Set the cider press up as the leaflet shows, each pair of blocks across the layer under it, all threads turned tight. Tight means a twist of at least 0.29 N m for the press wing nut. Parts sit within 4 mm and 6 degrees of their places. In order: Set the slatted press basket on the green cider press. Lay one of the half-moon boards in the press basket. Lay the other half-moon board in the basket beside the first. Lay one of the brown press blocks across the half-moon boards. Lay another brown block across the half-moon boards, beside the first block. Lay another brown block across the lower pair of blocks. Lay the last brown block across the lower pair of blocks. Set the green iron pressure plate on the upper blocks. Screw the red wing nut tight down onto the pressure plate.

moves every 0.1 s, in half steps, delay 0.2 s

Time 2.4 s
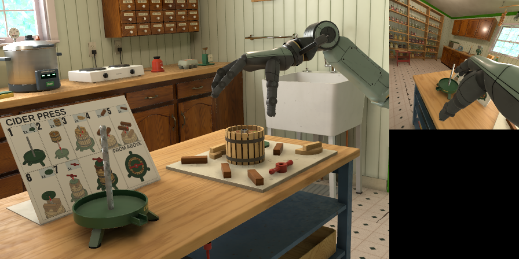C513 R522548518459583462409461512115t519487648i527625649m505626650r484626645e643563548

hold
B500500502
B500500509
B500500519
B500500528
R501500498 B500500536
R502500496 B500500543
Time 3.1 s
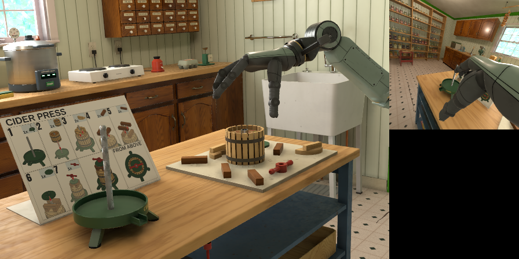C513 R523548512461583460408461509115t519487648i527625649m505626650r484626645e643563546

B500500549
B500500554
B500500559
B500500562
B500500564
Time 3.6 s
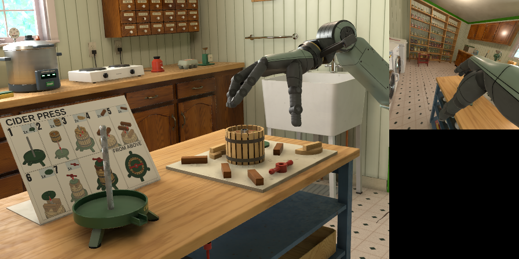C513 R531548482469583454408461492115t519487648i527625649m505626650r484626645e643563539

B500500565
B500500564
B500500561
R500500500 B500500558
B500500554
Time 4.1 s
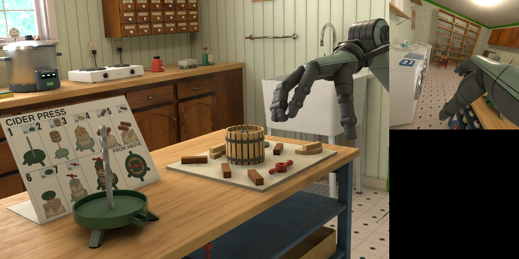C513 R551548447481583448413461469115t519487648i527625649m505626650r484626645e645563529

B500500548
B500500541
B500500534
B500500526
R497500501 B500500517
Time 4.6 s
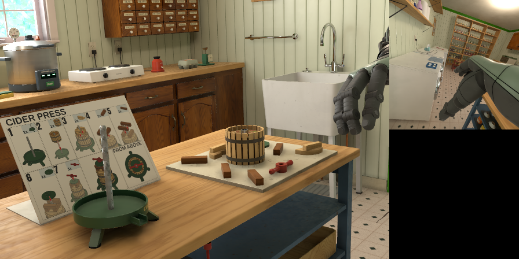C513 R571548424491583445420461454115t519487648i527625649m505626650r484626645e648563522

R497500503 B500500508
B505500502
B516500500
B529500500
B540500500
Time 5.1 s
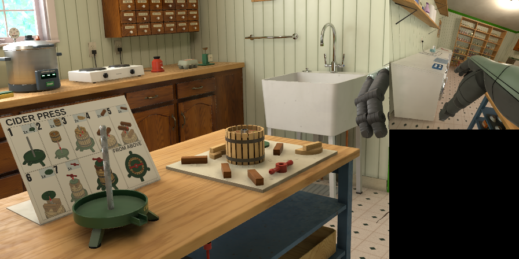C513 R575547419493583445423461450115t519487648i527625649m505626650r484626645e649563520

B547500500
B550500500
B548500500
B543500500
B533500500
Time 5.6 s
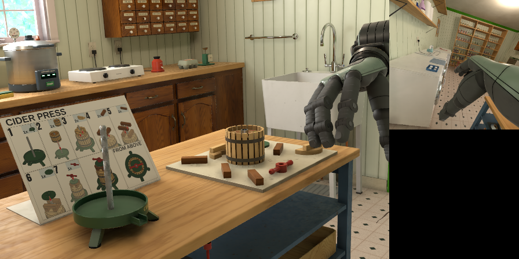C513 R552548410494583445423461450115t519487648i527625649m505626650r484626645e628563512

B521500500
hold
hold
hold
hold
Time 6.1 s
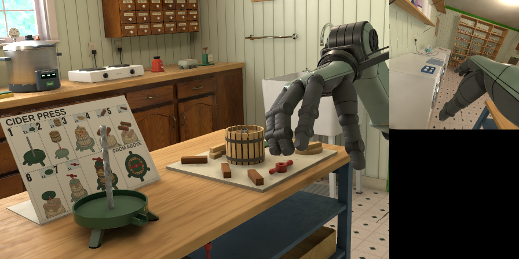C513 R540548405494583445422461450115t519487648i527625649m505626650r484626645e614563506

hold
hold
hold
hold
hold
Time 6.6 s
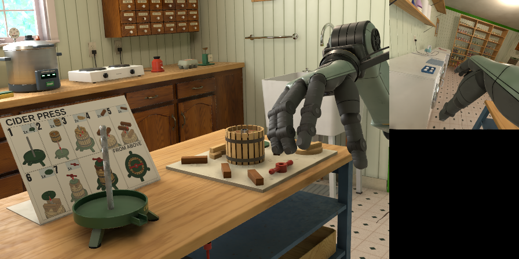C513 R541548406494583445423461450115t519487648i527625649m505626650r484626645e614563507

hold
hold
Ri498500500m500490500r500497500
Ri496500500m500464493r500471500
Ri494500499m501437469r501436480
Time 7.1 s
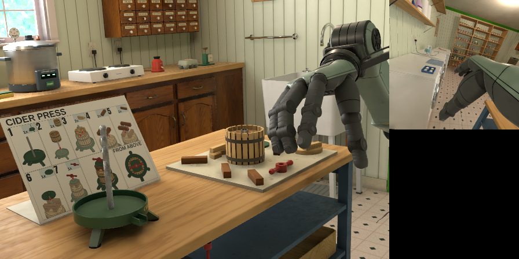C513 R541548406494583445423461450115t519487648i527625649m505625650r484626645e614563507

Ri494500499m502441451r502431450
Rm504465449r503454442
Rr502484459
Rm500499489
Rm500500497r500499492
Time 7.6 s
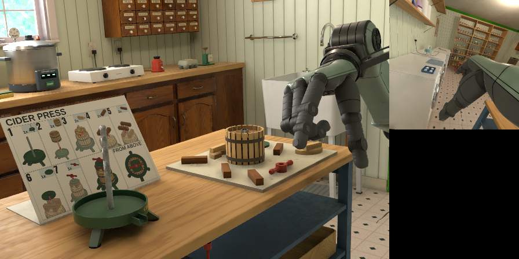C513 R541548406494583445423461450083t519487647i520625648m508553597r486549593e614563507

Rr500501495
R499500502t500501500i500494502r500501496
R486500518500504500500t500504501i500491502
R468500539500510500500t500505501
R461504562501514498500t500507501
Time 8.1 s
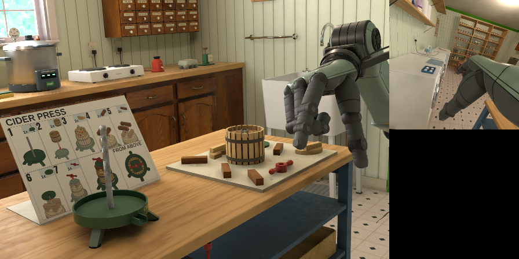C513 R540548406494583445422461450081t520488648i520622649m508553590r487548580e614563507

R460506581501520498500t500507502i500496501m500500499r500500499
R466508592501524498500t500501500i500501500r500501500
R472512597503524499500t499500500i500501500r500501500
R478514599503526499500t500505501i500495501m500500499r500500499
R479514602503528499500t500513502i500486502m500500496r500500496
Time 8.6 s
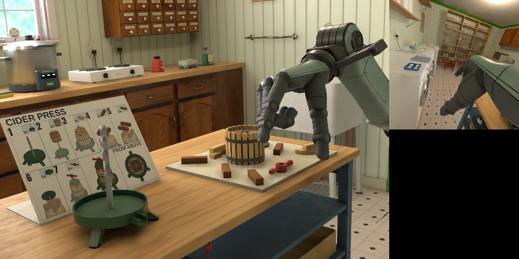C513 R530549427486583446414462464070t520495649i520615651m508553589r487549579e618564513

R481516601503528499500t501518502i501482502
R485516602501530498500t500514501m500500496r500500496
R485514602502530496500t500488498i500513498m500500504r500499503
R486514600503530497500t499485497
R486516600503532499500m500500504r500500504
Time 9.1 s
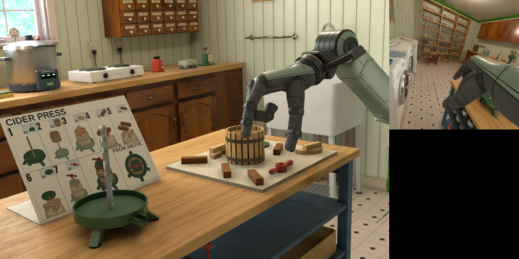C513 R525553455474584452407464488045t520512651i520598653m508553585r487549575e630565523

R486516600501532498500
R485516602502532496500
R485516602502532496500
R486516600501532498500
R486516600501534498500
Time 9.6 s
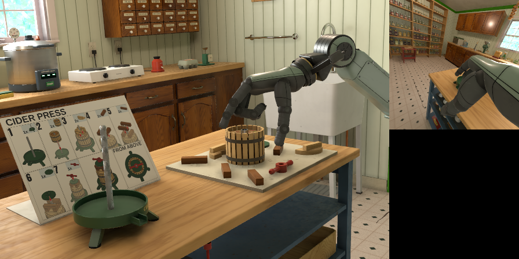C513 R521558484464585462407467515069t519496648i520616650m508553590r487548580e640565526

R490516602503534497500
R491514603503534499500
R494514602501534498500
R498516603501534498500
R502516603501534498500
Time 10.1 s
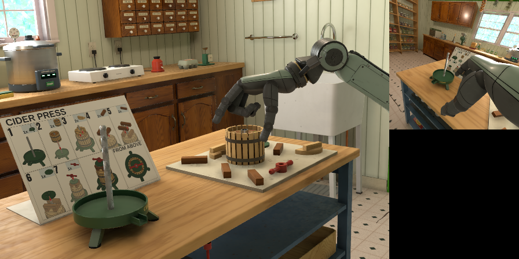C513 R518562512456586474415469543069t519496648i520616650m508553590r487548580e646564525

R505516602501534498500
R507516601500534496500
R509516602500534496500
R511516602501534498500
R511514602501532498500
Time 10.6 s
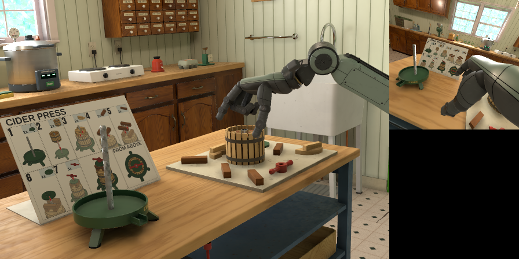C513 R520566541452587487431472567069t519496648i520616650m508553590r487548580e648564521

R513514603501532498500
R514514601501532498500
R514516601499532497500
R513514603499532497500
R513514603501530498500
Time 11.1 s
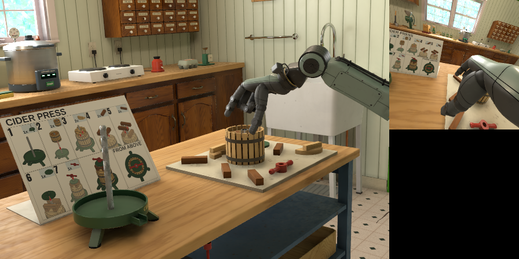C513 R524570569452588500453474585069t519496648i520616650m508553590r487548580e643564518

R514514601500528500500
R513516603500528500500
R513516603501528498500
R513516599501528498500
R512518596500526500500
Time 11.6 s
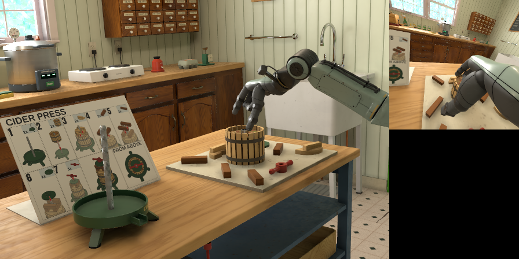C513 R528575598454588511477477594069t519496648i520616650m508553590r487548580e634565521

R511518583500520500500
R509516567501516498500
R505516545501512498500
R502516527500508500500
R501512513
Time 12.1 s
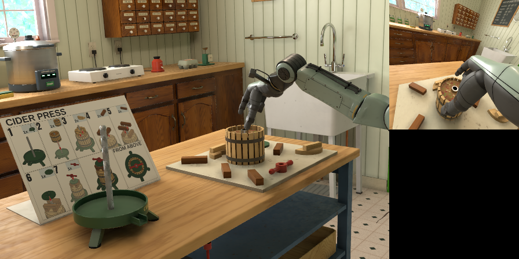C513 R532580621457589518495478597069t519496648i520616650m508553590r487548580e624565528

hold
R500502500
hold
hold
R504512500
R508524501
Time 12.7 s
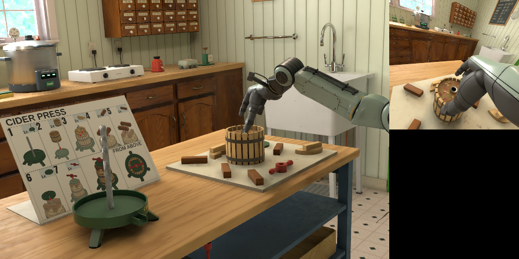C513 R532582623458588519498478597069t519496648i520616650m508553590r487548580e623565529

R508532501
R506536500
R504534502
R502530501
R500522500
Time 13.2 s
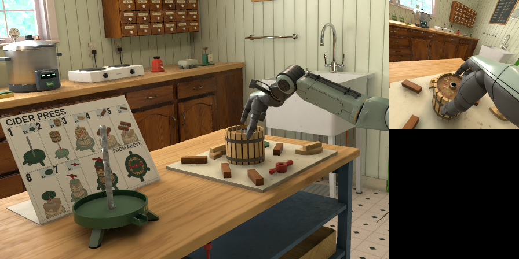C513 R533589623458589519497478597069t519496648i520616650m508553590r487548580e625565527

R501516498
R501508498
hold
hold
R499500502501500498500
